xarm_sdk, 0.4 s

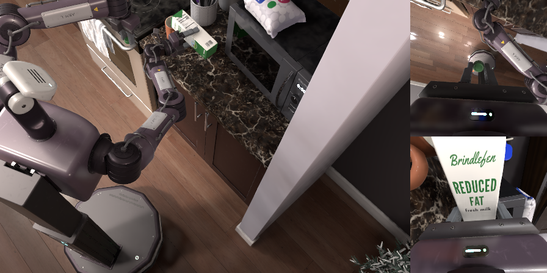R 782 -172 1036, 79 -62 -3, -5 -11 99, 67. L 517 -18 1232, 0 0 -100, -24 -97 0, 26. Camera -225 -568 2241, 42 14 -90, 36 -93 3
right.set_servo_cartesian([782.3, -172.1, 1035.6, 91.7, -6.7, 51.8])
right.set_gripper_position(517)
left.set_servo_cartesian([516.5, -18.5, 1232.4, -179.8, 0.2, -13.8])
left.set_gripper_position(202)

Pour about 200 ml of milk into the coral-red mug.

right.set_servo_cartesian([782.6, -169.6, 1022.5, 93.6, -14.6, 51.4])
right.set_gripper_position(503)
left.set_servo_cartesian([516.1, -18.2, 1232.7, -179.8, 0.2, -13.8])
left.set_gripper_position(160)
